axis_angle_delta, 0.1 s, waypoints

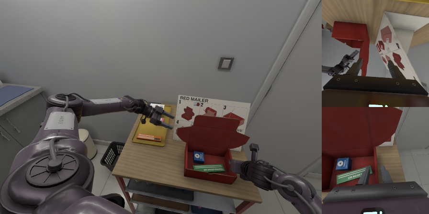R 605 -3 967, 56 32 -77, 51 -86 1, 32. L 578 363 1033, 45 -78 -42, 87 50 0, 75. Base. Head 40 38. Camera 123 58 1570, 60 51 -62, 64 -76 0

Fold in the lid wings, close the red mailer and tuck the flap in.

right position: -0.1 -0.1 0.1
left position: 0.0 0.0 0.0; rotation: 0.98 -0.07 -0.20 0.4
base: 0.1 0.1 0.0
head: -0.1 0.0
